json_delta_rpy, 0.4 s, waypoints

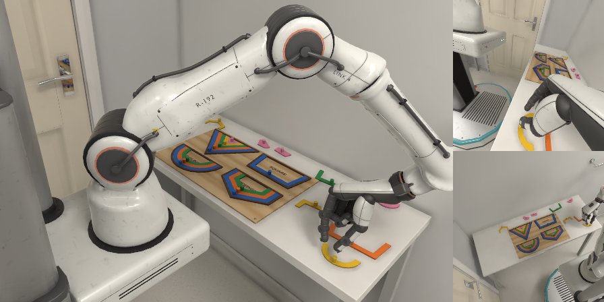R 436 -263 58, -37 5 -93, 11 99 1, 6, tips 21 46 177, 22 86 179, 9 62 105, -14 57 94, -30 55 84. Base. Camera -235 -553 690, 62 60 -51, 71 -70 3

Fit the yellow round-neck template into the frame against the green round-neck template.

{"arm": {"position": {"x": -2.3, "y": -20.6, "z": -13.7}, "rotation": {"roll": -0.2, "pitch": 2.1, "yaw": 1.1}, "thumb": {"thumb_x": 0.1, "thumb_y": 0.0, "thumb_z": 0.0}, "index": {"index_x": -0.1, "index_y": 0.0, "index_z": 0.0}, "middle": {"middle_x": 0.1, "middle_y": 0.2, "middle_z": -0.7}, "ring": {"ring_x": -0.3, "ring_y": 0.1, "ring_z": -0.6}, "little": {"little_x": 0.1, "little_y": 0.5, "little_z": -0.5}}}
